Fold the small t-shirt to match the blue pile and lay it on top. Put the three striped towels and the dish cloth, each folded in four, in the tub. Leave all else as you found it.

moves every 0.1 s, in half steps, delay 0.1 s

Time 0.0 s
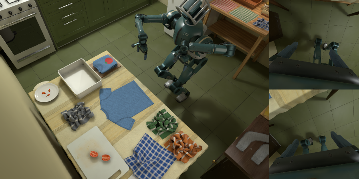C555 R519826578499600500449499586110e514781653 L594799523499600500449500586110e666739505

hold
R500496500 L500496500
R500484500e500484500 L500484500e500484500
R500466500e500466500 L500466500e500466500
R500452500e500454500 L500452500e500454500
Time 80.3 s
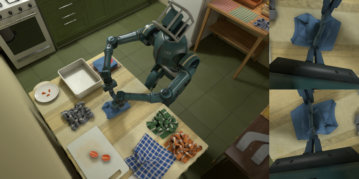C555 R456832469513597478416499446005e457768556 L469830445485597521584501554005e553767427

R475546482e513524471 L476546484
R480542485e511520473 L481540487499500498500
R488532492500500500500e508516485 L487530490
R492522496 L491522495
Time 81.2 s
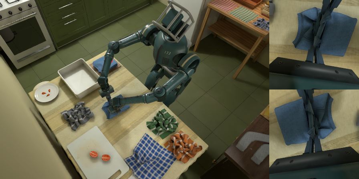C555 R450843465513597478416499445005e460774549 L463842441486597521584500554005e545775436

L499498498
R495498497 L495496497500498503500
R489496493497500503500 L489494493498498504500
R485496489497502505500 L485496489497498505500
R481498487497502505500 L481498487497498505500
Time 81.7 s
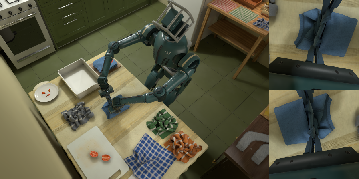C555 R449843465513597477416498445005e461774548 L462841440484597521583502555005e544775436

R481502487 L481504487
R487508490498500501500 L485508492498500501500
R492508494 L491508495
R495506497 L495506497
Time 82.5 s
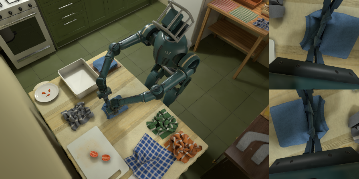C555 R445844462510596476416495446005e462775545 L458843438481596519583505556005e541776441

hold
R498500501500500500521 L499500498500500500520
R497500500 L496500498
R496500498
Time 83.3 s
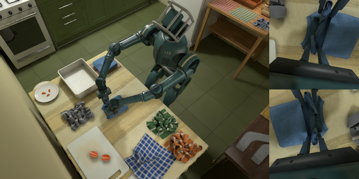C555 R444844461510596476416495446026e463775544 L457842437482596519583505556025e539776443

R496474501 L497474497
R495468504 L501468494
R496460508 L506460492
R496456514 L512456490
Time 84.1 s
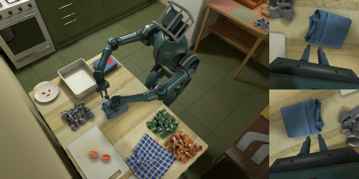C555 R442827468510596475416495446026e458767551 L461826432481596518583506556025e545767434

R496482539 L535484479
R499490530 L524492485
L512498493
hold
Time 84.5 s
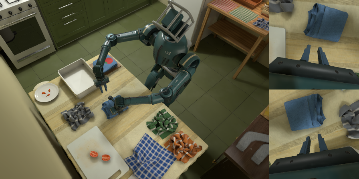C555 R441824475510596475416495446026e456765560 L468823428481596518583506556025e552765427

hold
hold
R510500502501500502526 L515496493502492499515
R519498505501502504500 L531494487500484497500
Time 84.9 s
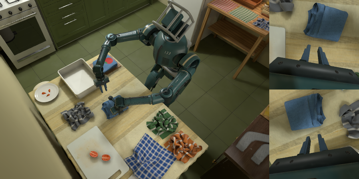C555 R441824475510596476416495446026e456765561 L468823428481596518583505556025e553765426

R528496505502502506500 L546490480500478497500
R534498506504500507500 L555488478500472497500e562482462
R538500502504500507500 L559486474500470497500e564478465
R538498499504502507500 L559486477500470497500
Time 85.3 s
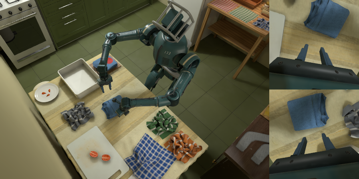C555 R447823476505597477416492446052e455763563 L478820423480597515571504570040e563762420

R537498498505502506500 L557488481500470497500
R540500498505500506500 L558488483500470497500
R540500495504500507500 L557488484500472497500
R540502492504500507500e504486483 L555488485500472497500
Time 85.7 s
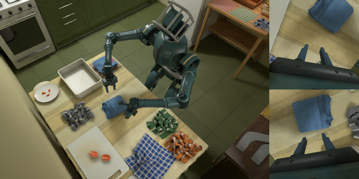C555 R456823476500598480416489447052e455762562 L491817419479597511554502584040e576759413

R544506490504502507500e507484471 L555488488500470497500
R548510486505502509500 L555490488500470497500
R551514481506502511500 L555490491500472497500
R552518478506500511500 L555488491499472496500
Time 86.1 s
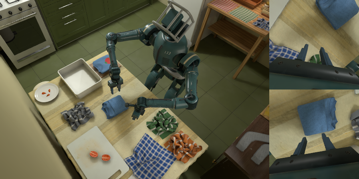C555 R465825473494598483416486448052e457759557 L502815416478597507535501594040e588757410

R549522478503500510500 L555490494501470494500
R541526481503502510500 L553490495502470496500e546486499
R531528484505502509500 L551490496500470497500
R523528486505502509500 L550488497500470497500
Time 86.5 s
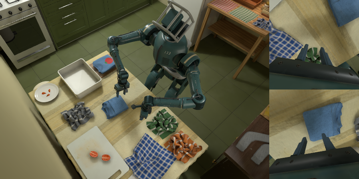C555 R475830468486598487417481448052e460760547 L514813415480598502513500599040e599755409

R512530490 L550490497500472497500
R505532493501500502500 L548488499500472497500
R503534495 L544490503500474497500
R502530496 L535492502500478497500
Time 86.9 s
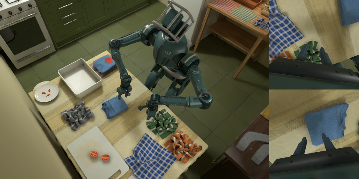C555 R477835467483598489417479448052e463763541 L523811414481598499494500600040e609755410

R500524497 L527494501500484497500
R500516500 L518494503499488498500
R500510500 L510498502
hold
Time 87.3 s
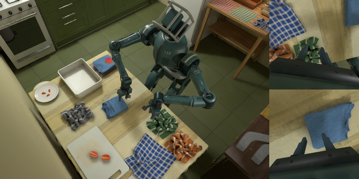C555 R478841466483598489417480448052e463766540 L530809415483598496481500598040e614755411

R500500500 L500502500502500499500
L500500500
hold
R500500500
R499508498
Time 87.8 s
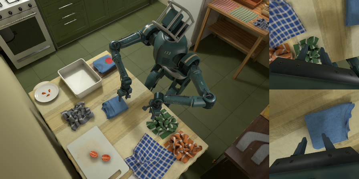C555 R478841466483598489417479448052e463766540 L530809415483599497480500598040e614755411

R497518497
R497530497
R496534498e505514493
R496532498e505512493
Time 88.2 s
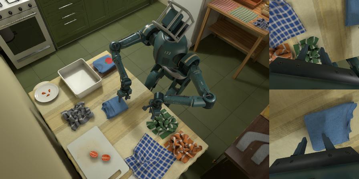C555 R477844466483598489417479448052e464768540 L530809415483599497480500598040e614755411

R496526495
R497522497
R499516498
hold
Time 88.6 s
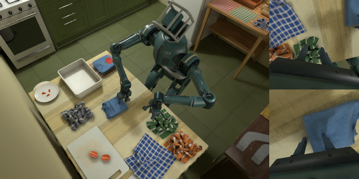C555 R476850465483598489417479448052e465771538 L530809415483599497480500598040e614755411

hold
hold
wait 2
R496510498498500501493
R492510496
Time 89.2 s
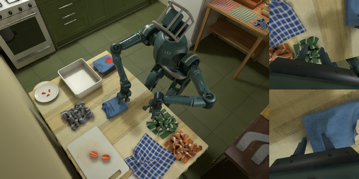C555 R476850465483598489417480448052e465771538 L530809415483599497480500598040e614755411

R488512492
R485512492498500501493
R484512490
R485512492500500503493
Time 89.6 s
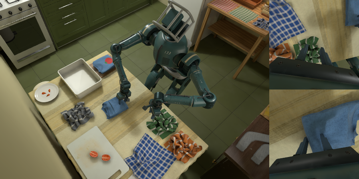C555 R476851465483598489417480447042e465771538 L530809415483598497480500598040e614755411

R484514493
R486514493498500501493
R485514494498502501500
R493512498500502500493
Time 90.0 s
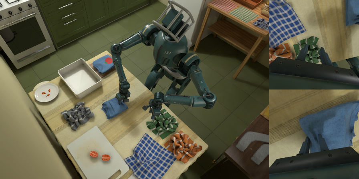C555 R474851463483598489418479447026e466772537 L530809415483598497480500598040e614755411

hold
R498514501502500499493
hold
R501514504502500499494
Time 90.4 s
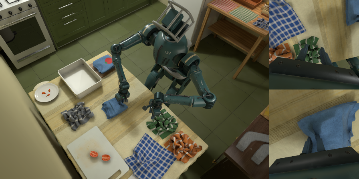C555 R473851462482598488417478448014e466772537 L530809415483599497480500598040e614755411

hold
R498514504502500499496
hold
hold
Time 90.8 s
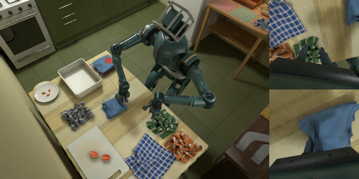C555 R473851462482598488417478448009e465772538 L530809415483599497480500598040e614755411

hold
R500516503503500497497
hold
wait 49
R500502503
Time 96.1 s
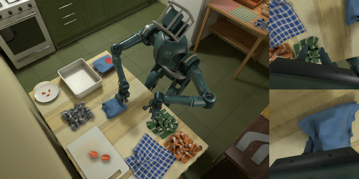C555 R473851462482598488417478448008e466772538 L530809415483599497480500598040e614755411

R498488504
R496470501502500499497
R496452498
R497446497502500499500e495466504
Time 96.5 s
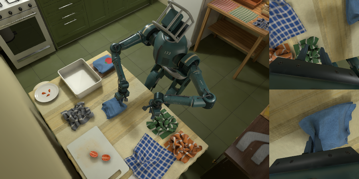C555 R472846463483598489417479448008e465770538 L530809415483599497480500598040e614755411

R495448497e497466503
R491450495503500497500
R489450493503500495500
R489450493503500495500
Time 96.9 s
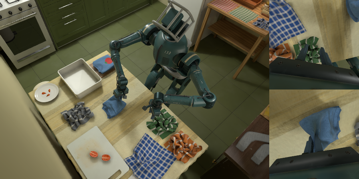C555 R471836462484598490417481448008e464764539 L530809415483599497480500598040e614754411

R488448492503500495500
R488450492
R488450492505500496500
R488450492503500495500
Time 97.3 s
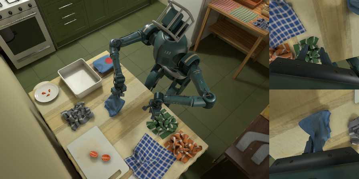C555 R469825460488599492416485447008e464760538 L530809415483599497480500598040e614754411

R488450492503500495500
R486450493503500495500e508474491
R491450495503500495500
R496448498503500495500
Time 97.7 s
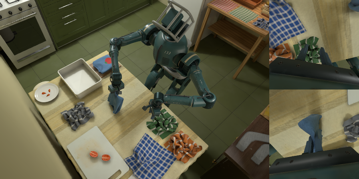C555 R466813459492600495416490447008e466755536 L530809415483599497480500598040e614754411

R501450504503500495500
R503448510505500493500
R506452516505500493500
R507458518503500495500
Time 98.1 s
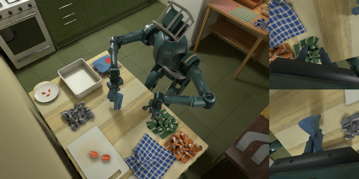C555 R466804460496600497416495447008e467750536 L530809415483599497480500598040e614755411

R508466519503500495500
R507474515
R506482511503500497500
R504492505
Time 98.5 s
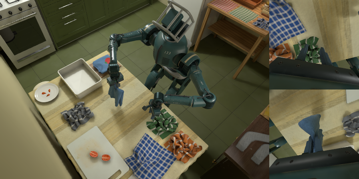C555 R468796463499600499415499447008e466747538 L530809415483599497480500598040e614755411

hold
R500500500
hold
hold
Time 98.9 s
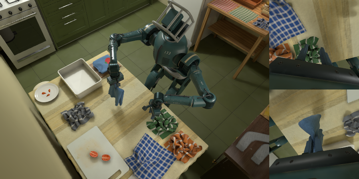C555 R468795464500600500415500447007e466747538 L530809415483599497480500598040e614755411

hold
hold
hold
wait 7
R498498510500508500500e496490514
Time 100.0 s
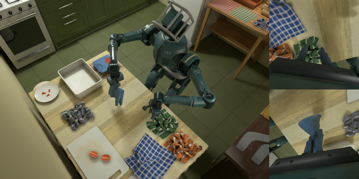C555 R468795464500600500415500447007e466747538 L530809415483599497480500598040e614755411

R495496522500518500500
R491494533500526500500
R489492537500530500500
R491492539500532500500
